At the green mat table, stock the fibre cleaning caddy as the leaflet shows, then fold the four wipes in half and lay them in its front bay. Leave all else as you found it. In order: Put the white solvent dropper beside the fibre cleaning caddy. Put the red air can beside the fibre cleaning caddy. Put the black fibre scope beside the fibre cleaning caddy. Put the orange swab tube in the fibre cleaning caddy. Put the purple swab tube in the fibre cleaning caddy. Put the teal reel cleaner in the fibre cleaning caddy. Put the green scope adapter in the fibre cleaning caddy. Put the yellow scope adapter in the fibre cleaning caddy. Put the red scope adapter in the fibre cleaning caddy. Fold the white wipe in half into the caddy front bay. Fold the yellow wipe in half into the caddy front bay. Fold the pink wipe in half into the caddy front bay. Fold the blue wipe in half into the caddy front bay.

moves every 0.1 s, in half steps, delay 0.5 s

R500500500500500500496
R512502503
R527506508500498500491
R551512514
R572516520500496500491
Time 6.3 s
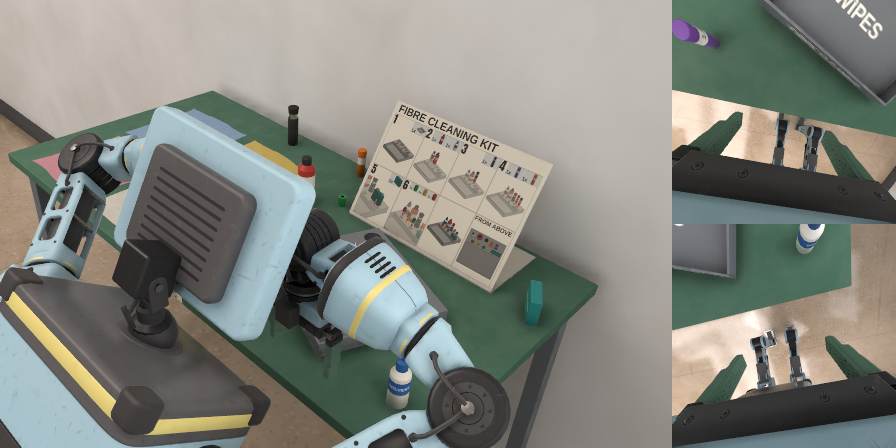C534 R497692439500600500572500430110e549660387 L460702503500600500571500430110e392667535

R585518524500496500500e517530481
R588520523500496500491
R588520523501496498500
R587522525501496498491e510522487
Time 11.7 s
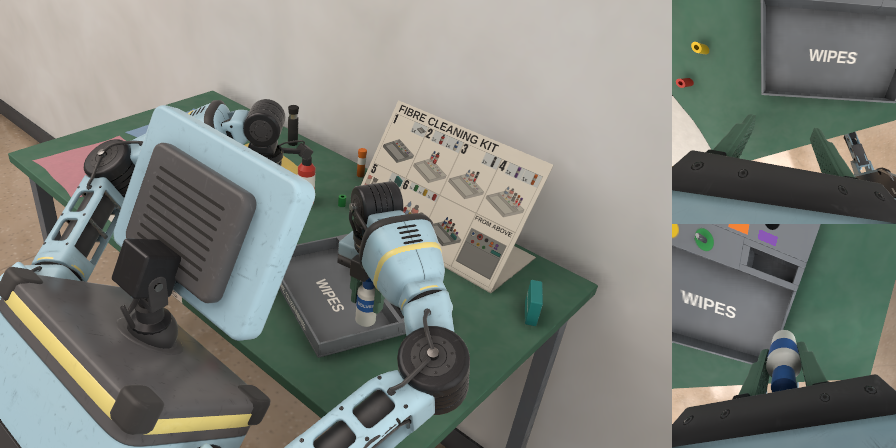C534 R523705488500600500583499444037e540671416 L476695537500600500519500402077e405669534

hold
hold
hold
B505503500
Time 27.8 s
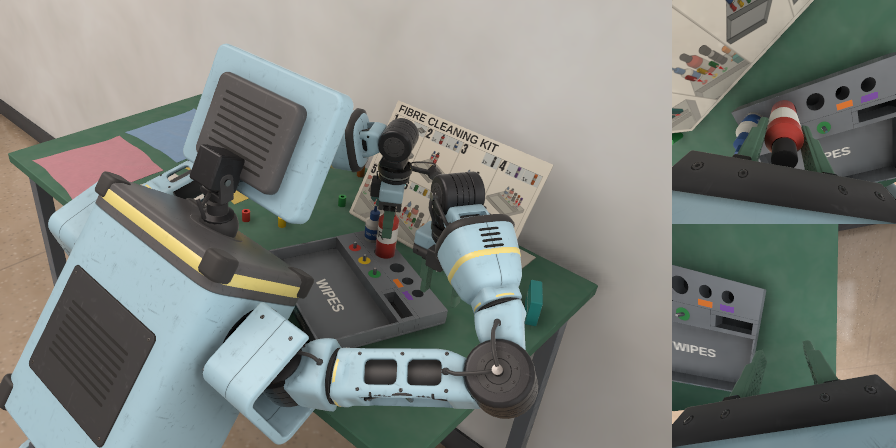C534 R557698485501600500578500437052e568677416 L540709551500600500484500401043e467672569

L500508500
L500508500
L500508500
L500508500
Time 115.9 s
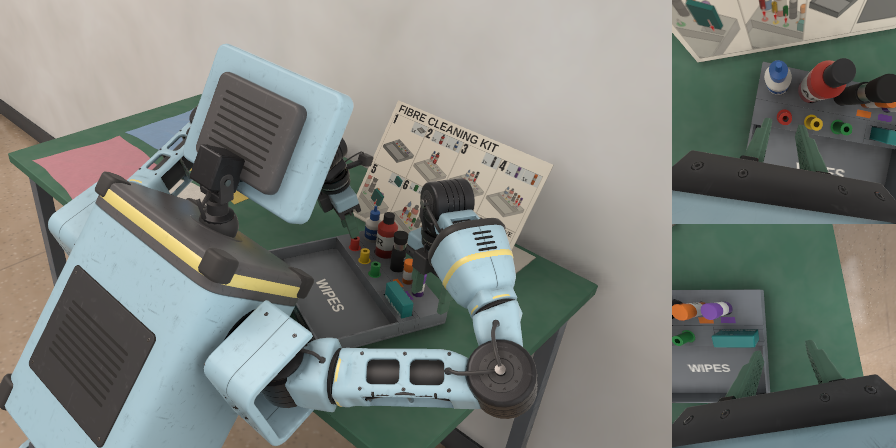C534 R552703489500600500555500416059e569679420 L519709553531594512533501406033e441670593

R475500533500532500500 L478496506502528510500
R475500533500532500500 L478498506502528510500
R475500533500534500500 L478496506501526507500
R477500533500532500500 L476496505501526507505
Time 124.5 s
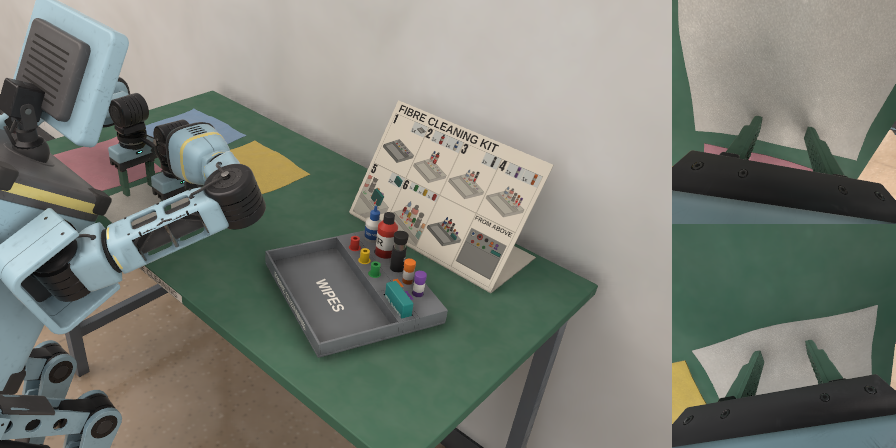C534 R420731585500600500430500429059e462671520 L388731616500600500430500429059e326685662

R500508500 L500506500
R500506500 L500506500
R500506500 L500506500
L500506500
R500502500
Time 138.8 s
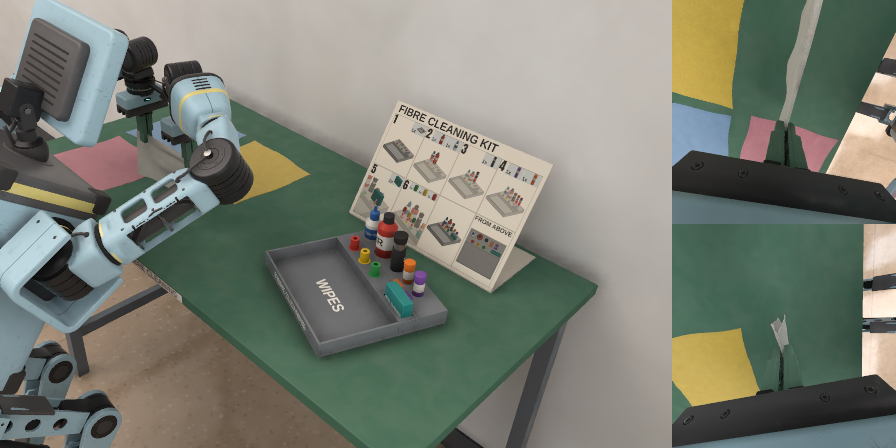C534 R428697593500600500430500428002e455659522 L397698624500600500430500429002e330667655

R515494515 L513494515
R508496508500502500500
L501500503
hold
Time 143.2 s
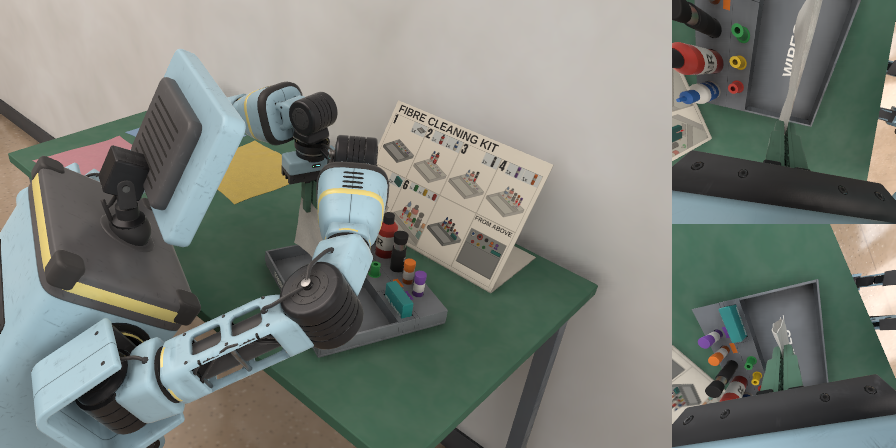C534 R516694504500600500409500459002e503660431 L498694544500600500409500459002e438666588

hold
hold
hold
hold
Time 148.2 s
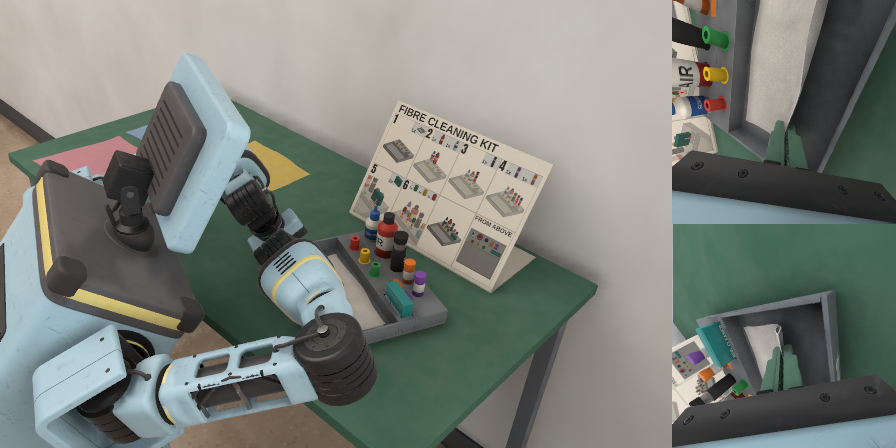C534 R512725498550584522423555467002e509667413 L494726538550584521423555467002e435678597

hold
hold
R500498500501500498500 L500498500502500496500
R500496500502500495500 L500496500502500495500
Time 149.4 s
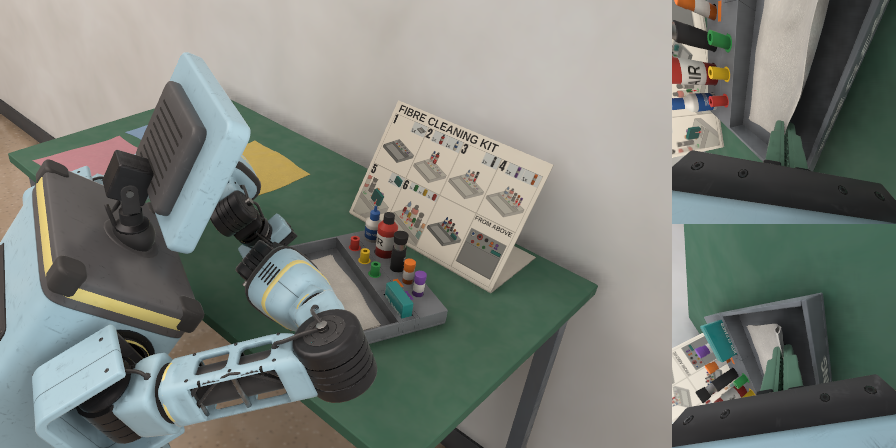C534 R509726497560576526431565469002e508666414 L492726537560576526430565470002e436678596

R498494499504500491500 L497494501503500493500
R498496499502500495500 L497496501504500495500
hold
hold
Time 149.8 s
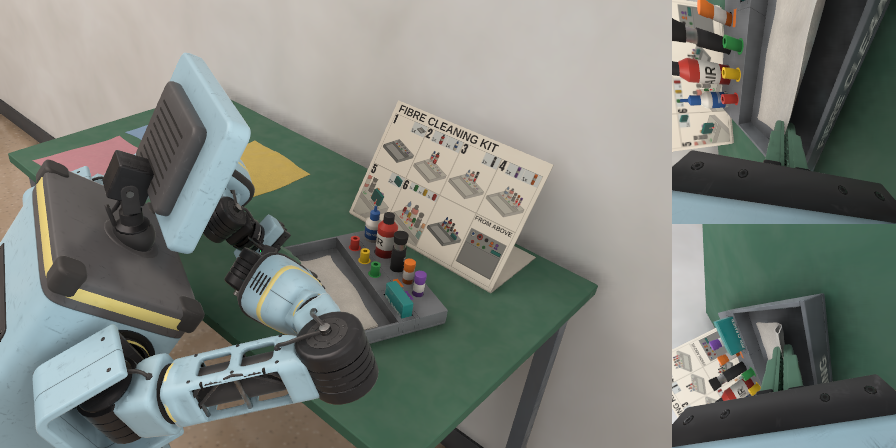C534 R509724496566569529437572472002e509668414 L491725537567569529437573473002e436678596

hold
R500500500500500500512 L500500500500500500512
hold
hold
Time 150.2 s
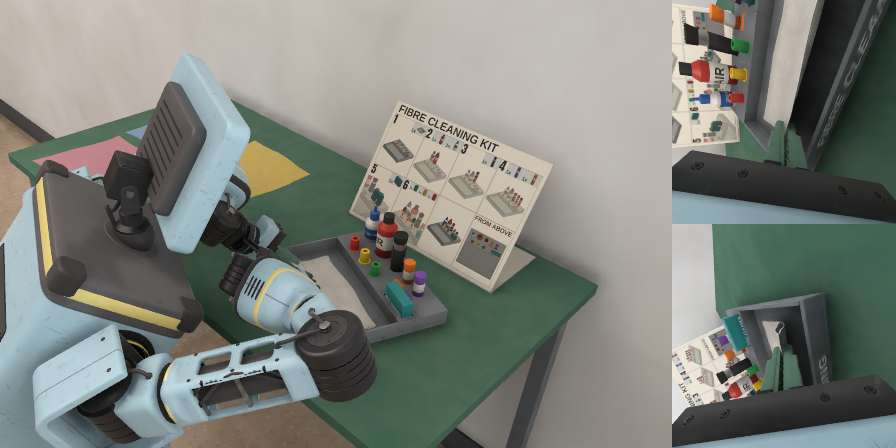C534 R508723496570565531441576474002e509668415 L491724537570564531441577475002e437677595

hold
hold
hold
R495494498 L495494498
R489488495 L489488495498500499500
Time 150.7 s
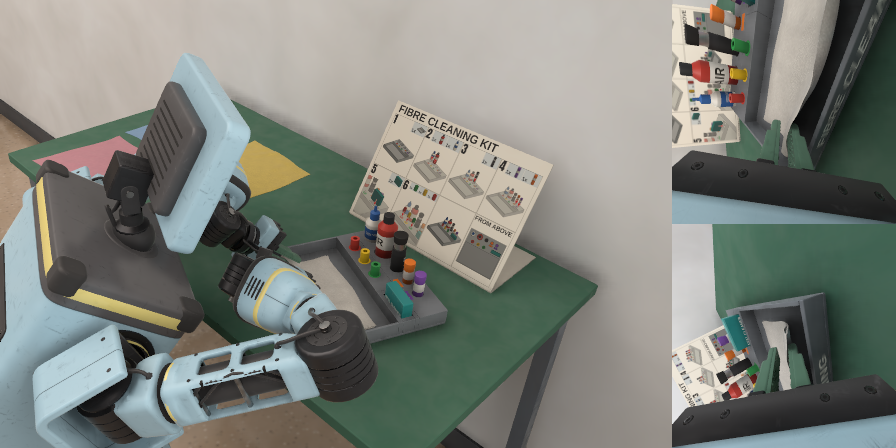C534 R508723496570565531441576474014e509668415 L491724537570564531441577475014e437677595

R482480492 L482480492
R477474492499502502507 L478474490499498502507e497476497
R481470494496502509500 L482470490496498509500e493472495
R489468495493500516509e496494485 L488470493492500518508
R497472497490500522500e499502482 L495472498488500523500
R502474501489500526507 L502472501487500525506
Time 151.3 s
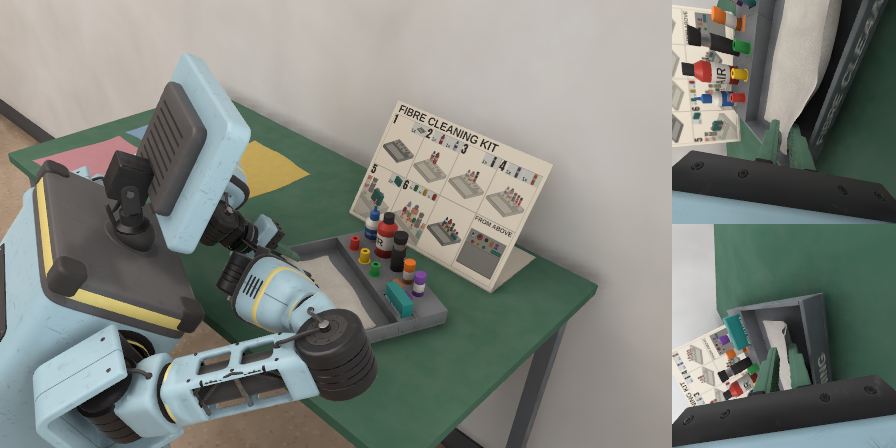C534 R507722496570565531441576474014e509667415 L490722537570564531441577474014e437676595

R504474502488500527500 L504474502489500526500
R502476501488500527506 L502476501489500526506
R502478501489500526500 L502476501488500527500
R503478503489500526505 L504478502488500527505
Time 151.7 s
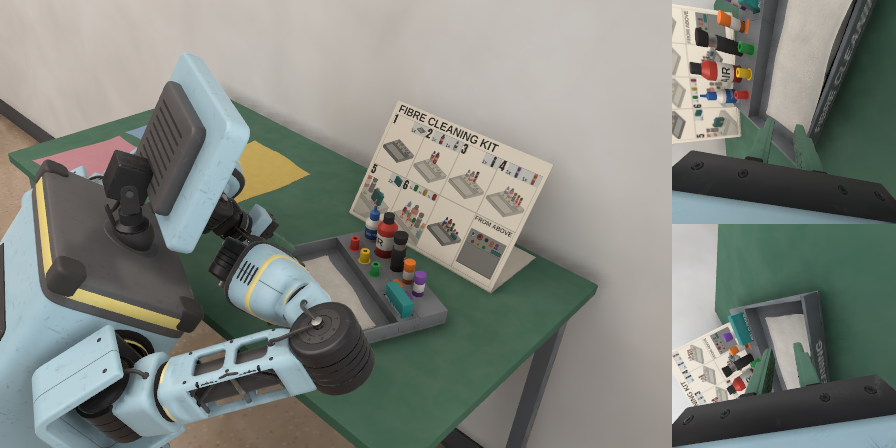C534 R503715494566570528436572472028e508664414 L486716535565570529436571472029e435672594

R505480502489500526500 L505480502489500526500
R505482502489500526504 L505482502489500526505
R505486502489500526500 L505484502489500526500
R505486502489500526505 L505484502489500526504
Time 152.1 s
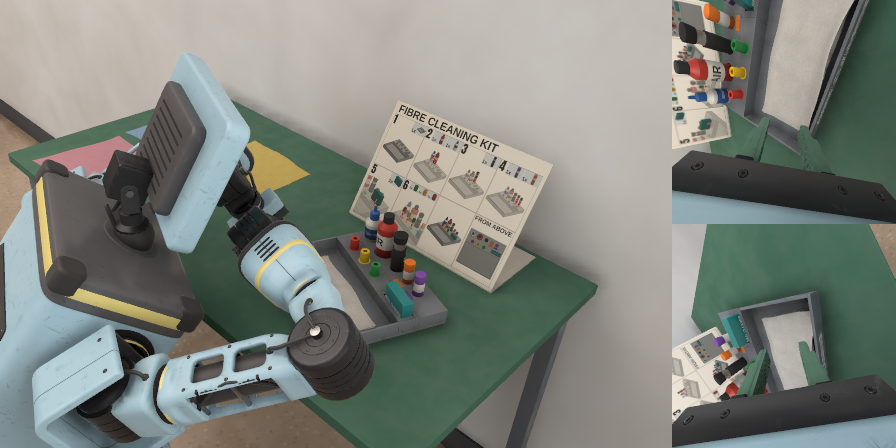C534 R503709494548585521422552466041e507664411 L486710535548585521422553465041e433669596

R505484502489500526500 L505486502489500526500e508496491
R505484502489500526503 L505486502489500526504
R505486502490502524500 L504486502490500524500
R505488502491502520500 L504486502491500520500
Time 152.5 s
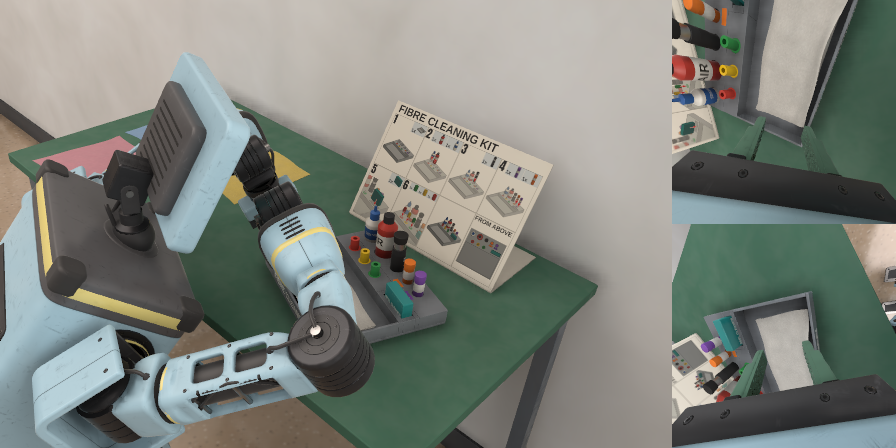C534 R504705495530594513413533462050e507664414 L487705535530595513414532462051e434669594

R504492500494500515500 L504490502494500515500
R502494501495500511500 L502494501496500509500
R500496500 L502496501498500505500
L502498501
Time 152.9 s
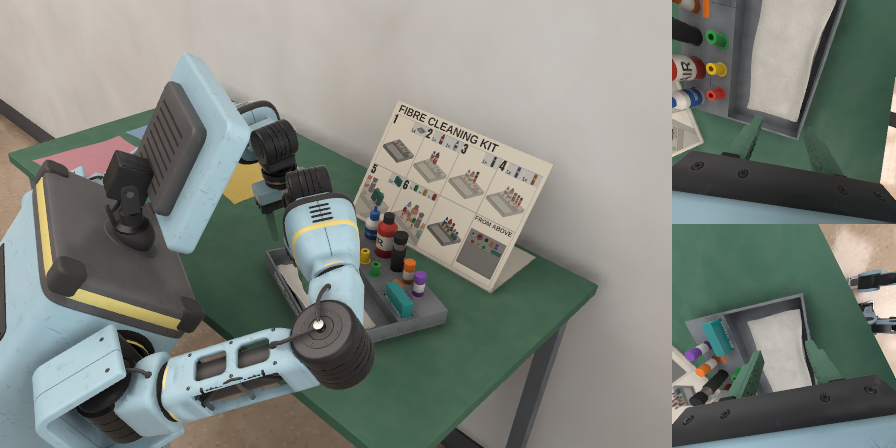C534 R505701495511599504409512460058e508665418 L488702536510599504409511460058e437669592

hold
hold
B500501501
B500503502
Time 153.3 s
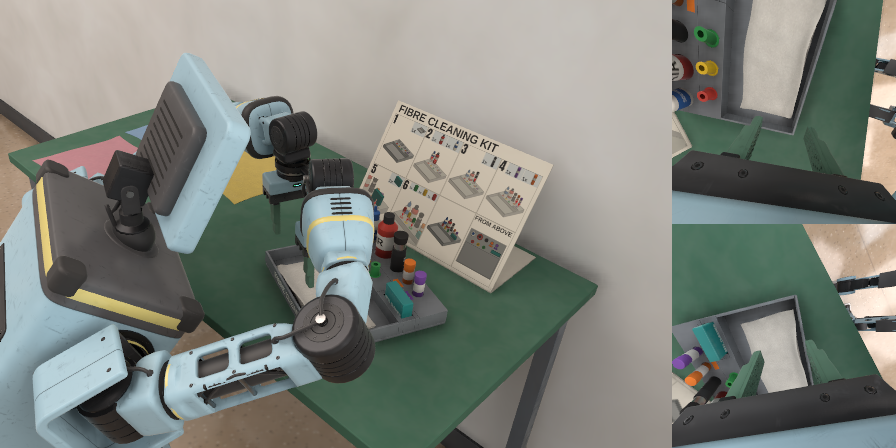C534 R506700496500600500408500461058e508665421 L489700536500600500409500460058e439669590

B501507503
B501511505
B501514507
B501517509
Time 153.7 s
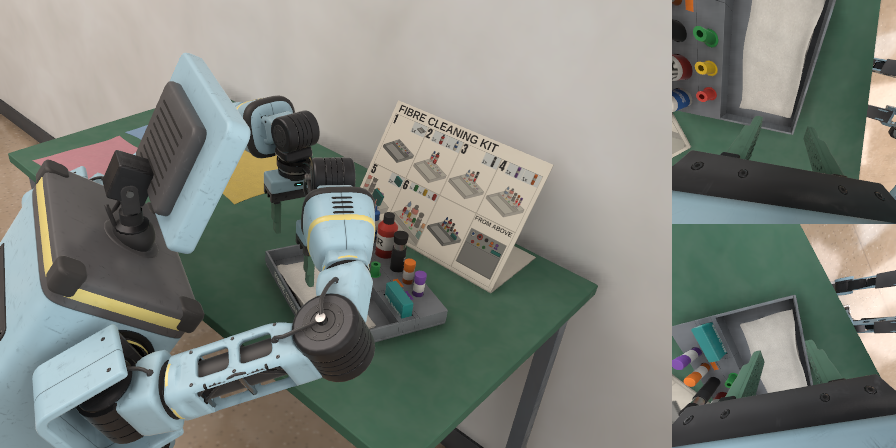C534 R506700496500600500408500461058e508665421 L489700536500600500409500460058e439670590

B501521511
B502524512
B502526514
B502528515
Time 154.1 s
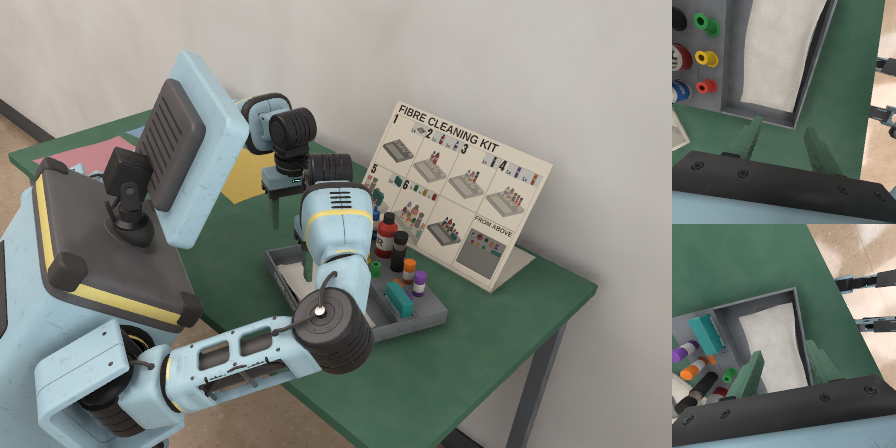C534 R505700500500600500409500460058e508665424 L487700541500600500409500458058e437669593

B502531516
B502533517
B502535518
B503536519
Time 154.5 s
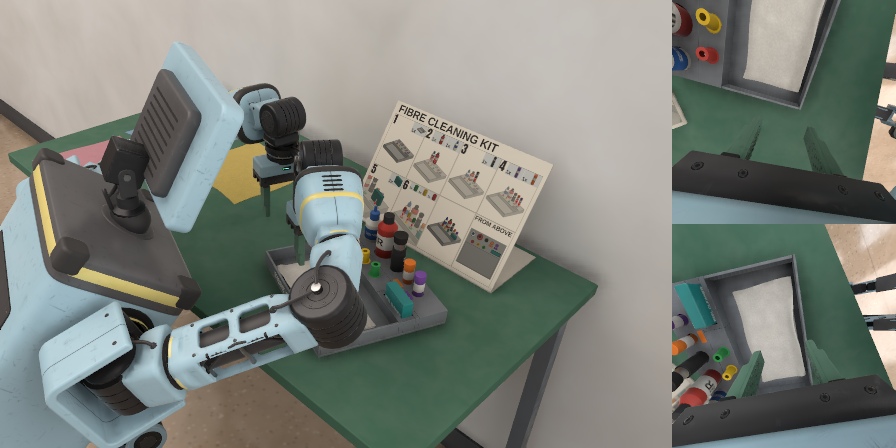C534 R500700516500600500410500456058e506665441 L480700555500600500411500455058e427669606

B503537520
B503538520
B502539520
B502539520
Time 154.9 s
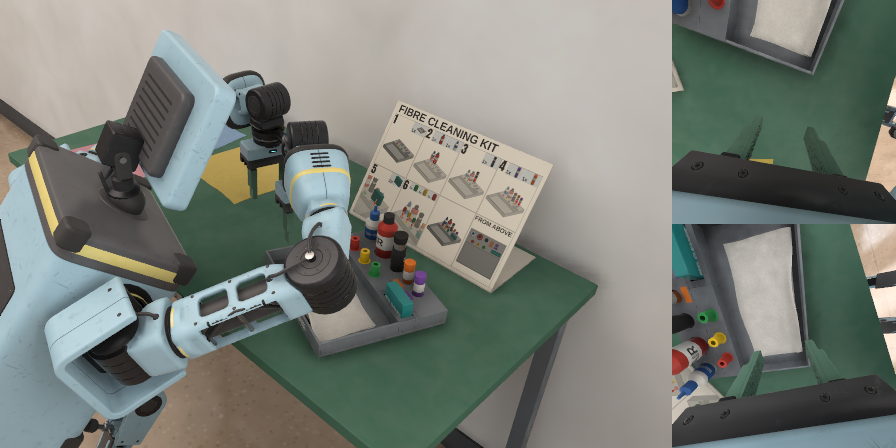C534 R492700535500600500413500451058e502665461 L471700574500600500413500450058e415669622

B502538520
B503538520
B503537519
B503535518
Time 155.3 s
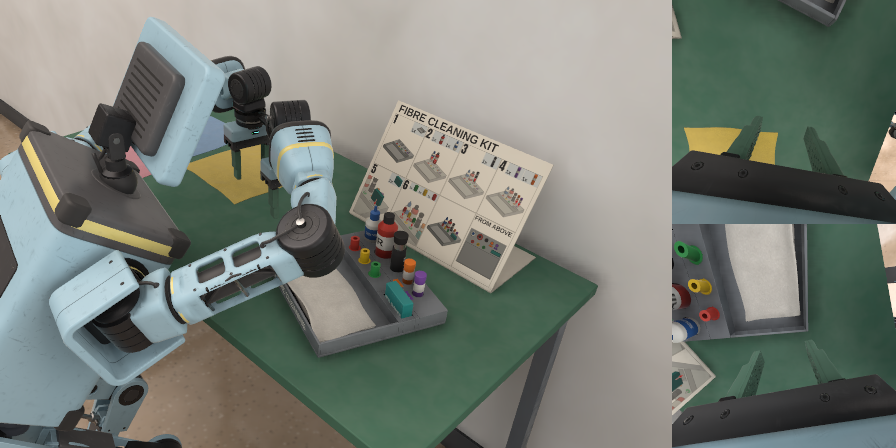C534 R484700554500600500415500447058e498665478 L461700592500600499416500446058e404670635

B502534518
B502532517
B502530516
B502528514
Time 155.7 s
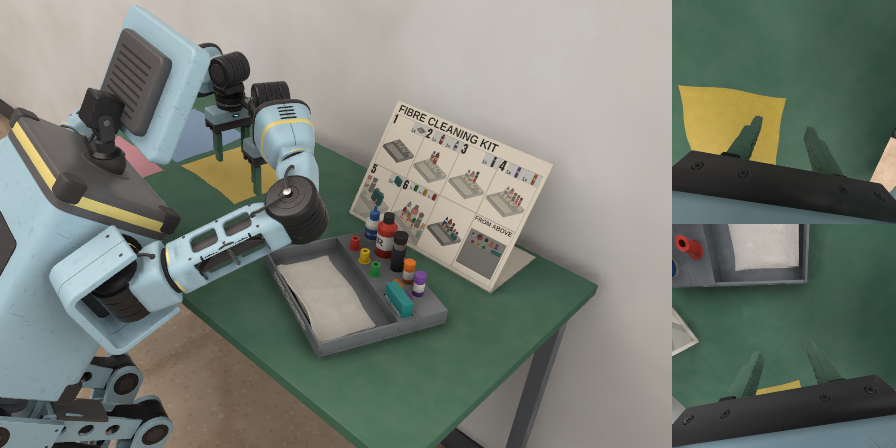C534 R471700579500600500419500441058e490665506 L445700615500600499420500440058e384670655

B502525513
B502522511
B501519510
B501516508
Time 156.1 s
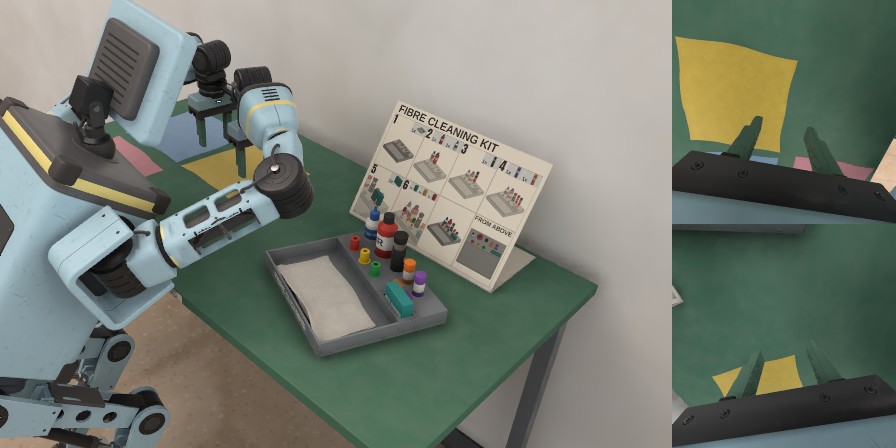C534 R461700596500600500422500437058e483665525 L433700631500600499423500436058e370670668

B501512507
B501509505
B500505503
hold
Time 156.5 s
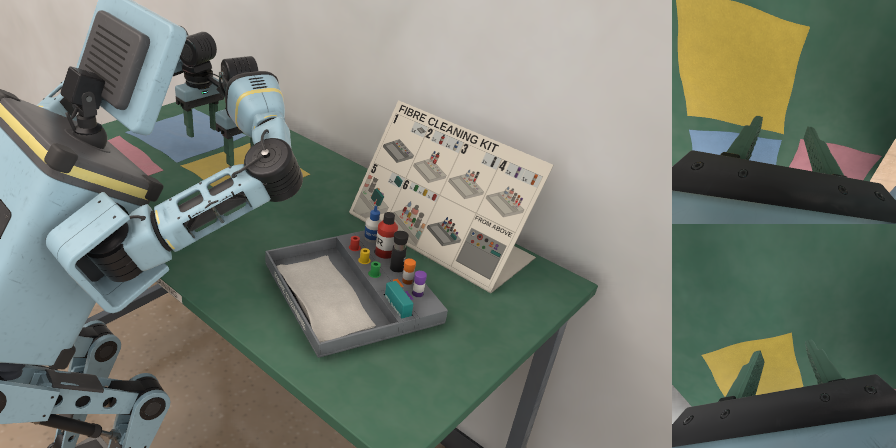C534 R453700608500600500425500434058e478665538 L424700642500600499425500433058e360670677

hold
L501500498
hold
hold
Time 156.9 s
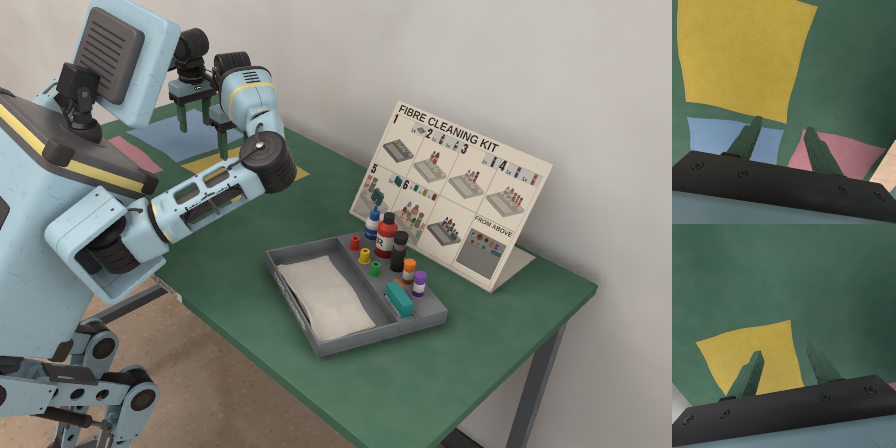C534 R449700613500600500426500433058e476665543 L420700646500600499427500432058e355670680

hold
hold
R508508508 L507508510
R516518518 L515518520e498496499
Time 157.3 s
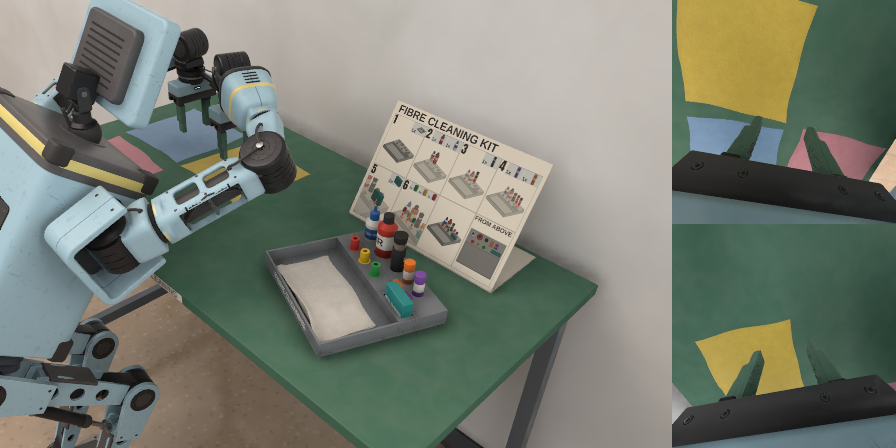C534 R449700613500600500426500433058e475665543 L420700646500600499427500432058e355670681

R526530531 L526530531e498496499
R533538540 L533536540e506508501
R535542544 L535542544
R538544543 L536542546
R538544543 L537542545
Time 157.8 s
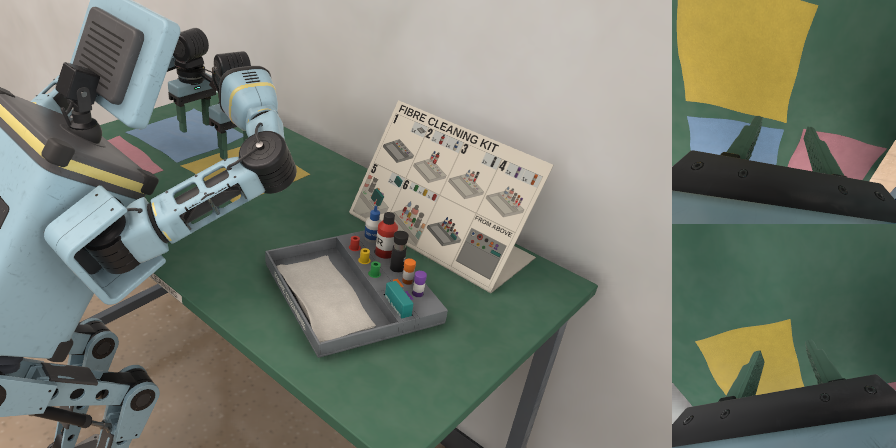C534 R450701614500600500426500433058e475666544 L421701647500600500426500432058e355669681

R536544542500498500500 L535544544
R531548538 L529550539
R526554531 L525554533
R517556521 L519554521e508522501
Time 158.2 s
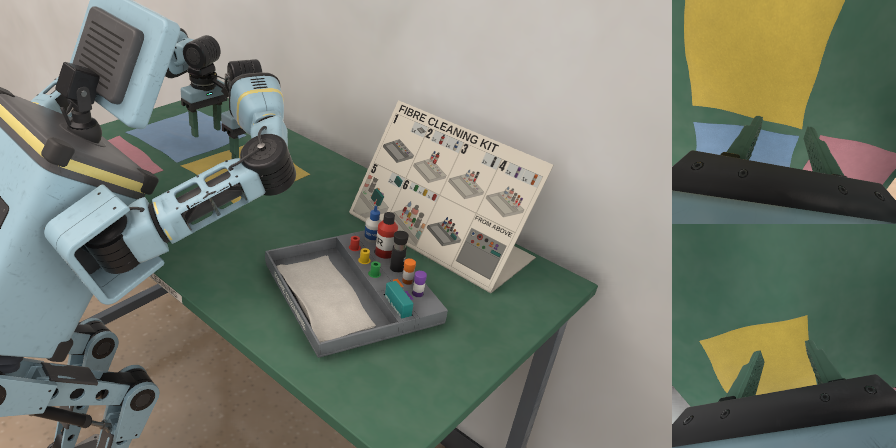C534 R456708622500600500426500433058e475670549 L427708655500600499427499432058e356672681

R510552511 L510552511e502518505
R505542504 L504542506
R501528503 L501528503
R500514500 L500514500
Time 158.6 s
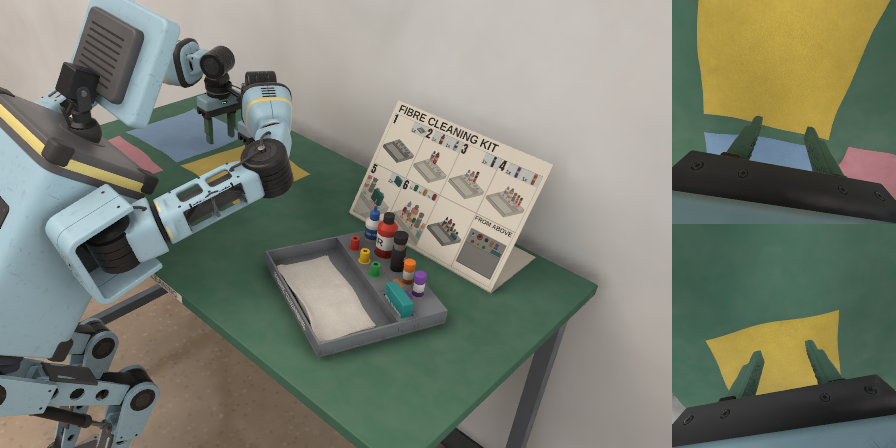C534 R464718631500600499426499432058e474676555 L434718664500600499427499432058e360678681

hold
hold
hold
R500502500 L500500500
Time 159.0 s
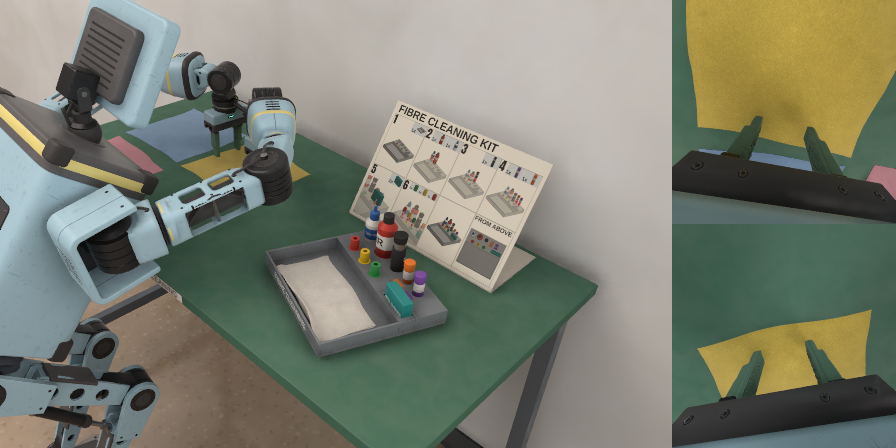C534 R467730634500600500426500432058e475683557 L437730668500600500427499432058e361683682

R500504500 L500504500
R500506500 L500506500
R500506500 L500506500
R500506500 L500506500
R500506500 L500508500
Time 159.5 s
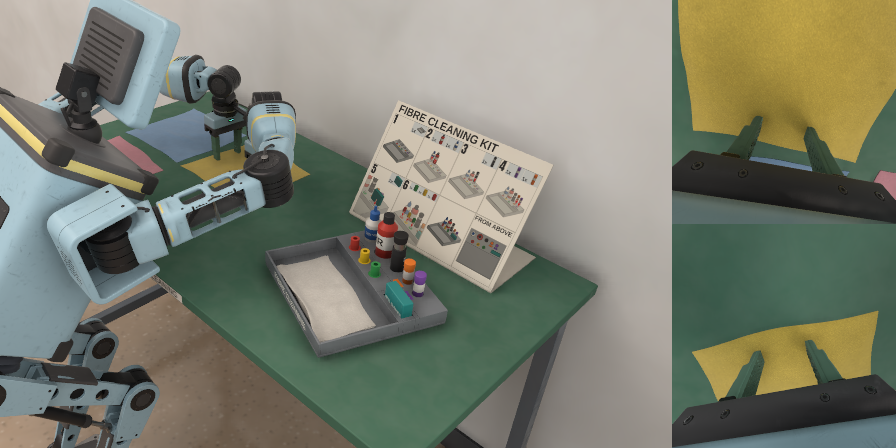C534 R467731634500600500426500432058e475683557 L437731668500600500427500432058e361684682

R500508500 L500506500
L500508500
R500508500500500500503
R500508500500500500503
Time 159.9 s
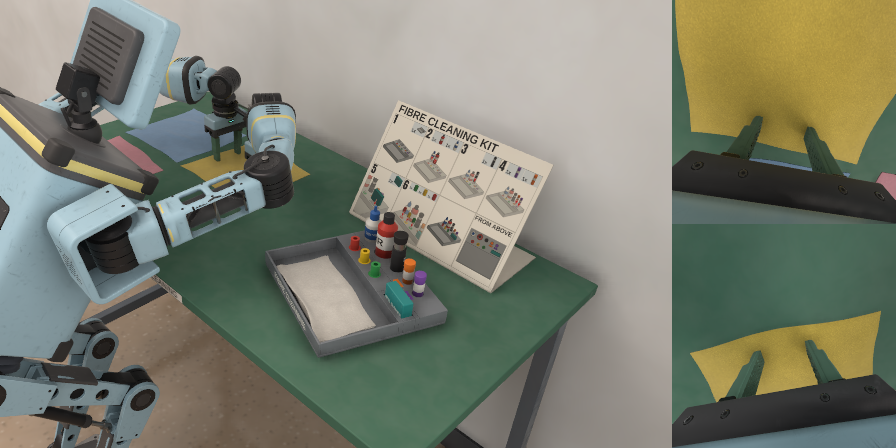C534 R467732634500600500426500432058e475683557 L437732668500600500427500432058e361684682

hold
hold
L500506500
hold
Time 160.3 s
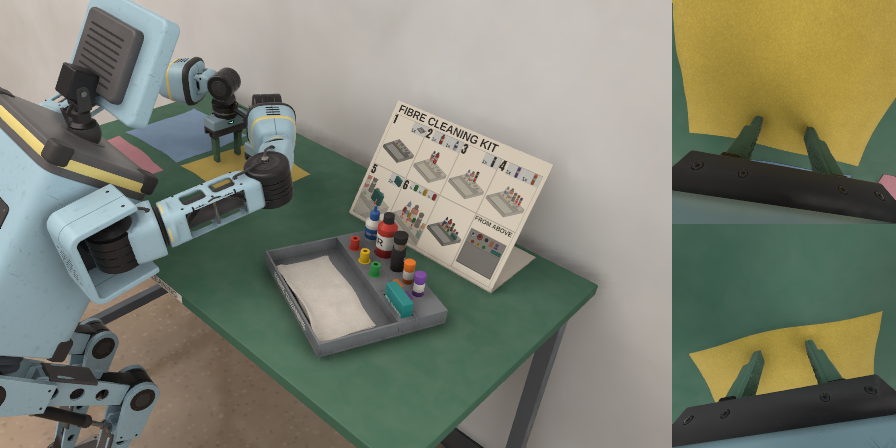C534 R467732634500600500426500432058e475684557 L437733668500600500427500432058e361685682

hold
hold
R498508499500500500493 L500506500502502501495
hold
R500506500 L500506500500500500500
L501508503
R502508501500500500494 L501508503500500500493
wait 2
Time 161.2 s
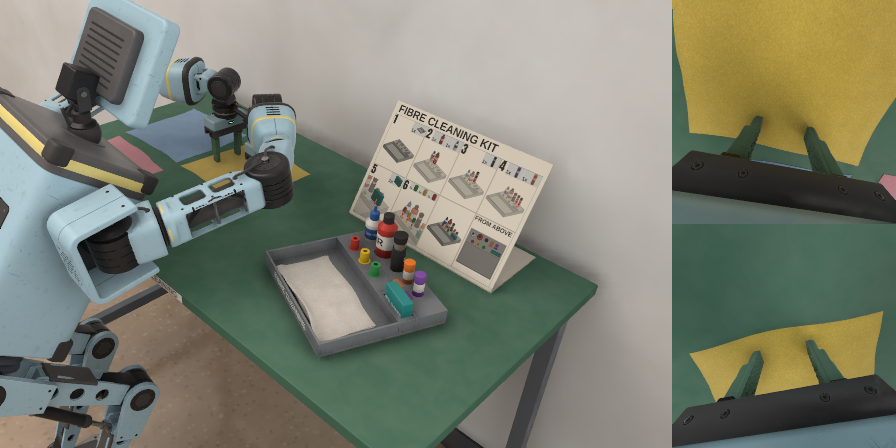C534 R467732634500600500426500432054e475684557 L437733667500600500426500433054e361685682

hold
R502508501500500500493 L501506503500500500493
hold
L501508503
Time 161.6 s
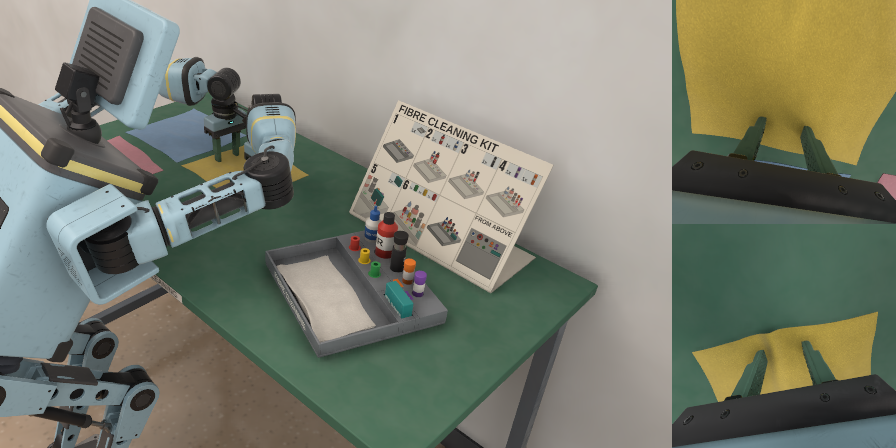C534 R467732634500600500426500432049e475684557 L437733667500600500426500433048e361685682

hold
R502508501500500500493 L501508503502500501493
hold
hold
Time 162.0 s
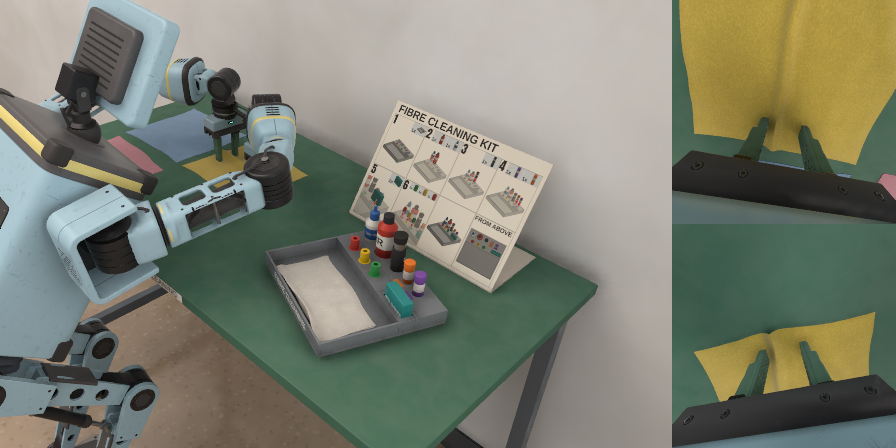C534 R467732634500600500426500432043e475684557 L437733667500600500426500433042e361685682

hold
R504508502500500500493 L501508503500500500493
hold
hold
hold
